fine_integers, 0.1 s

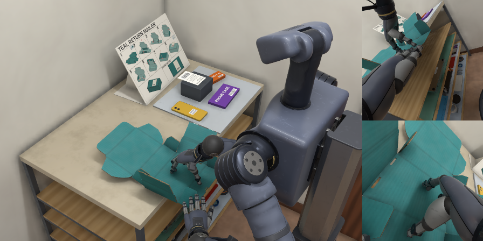R 385 32 840, -3 -1 -100, 100 7 -3, 96, tips 15 -13 123, 24 106 124, 6 103 126, -10 40 66, -21 39 60. L 222 161 797, 23 -28 -93, -59 72 -36, 30, tips 55 -104 74, 27 -144 96, 4 -154 99, -15 -145 98, -40 -123 85. Base. Camera -254 873 1980, 48 -61 -64, -78 -62 0
38466,3245,83973,-21362,-22827,418,9600,1480,-1257,12257,2415,10596,12423,634,10269,12624,-971,4046,6618,-2127,3884,5958,22195,16090,79686,-9977,27978,-5171,3033,5527,-10401,7419,2683,-14441,9619,433,-15427,9928,-1539,-14495,9800,-3961,-12251,8502,0,0,0

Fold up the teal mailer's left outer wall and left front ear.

36865,4253,84851,-21238,-21938,1428,9600,1453,-1251,12259,2405,10652,12378,937,10570,12781,-974,4055,6605,-2109,3868,5947,20662,15753,76797,-9526,27669,-6399,3022,5592,-10354,7422,2681,-14508,9509,491,-15567,9750,-1693,-14563,9647,-3973,-12338,8531,-3,3,2
